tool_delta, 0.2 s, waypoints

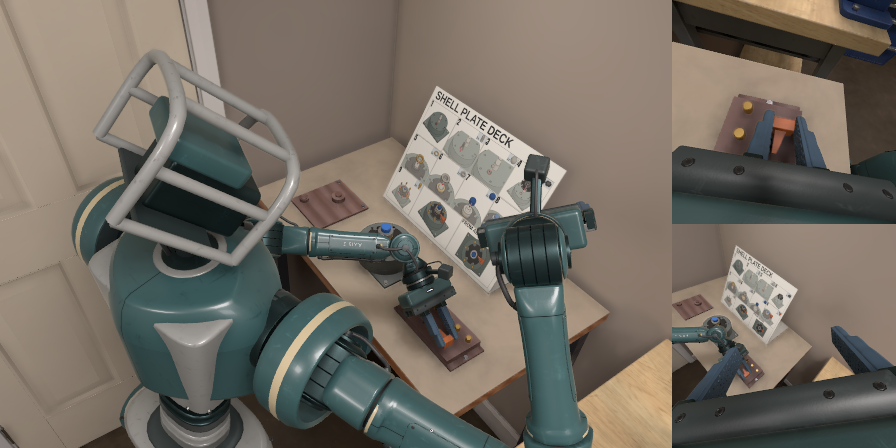R 272 533 581, 33 49 81, 91 -38 -14, 110. L 227 993 714, 42 62 -66, -84 0 -54, 25. Base. Camera 1037, 0 68 73, 100 1 0

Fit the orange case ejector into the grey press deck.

R500500500 L502500498500500500476 B500500500
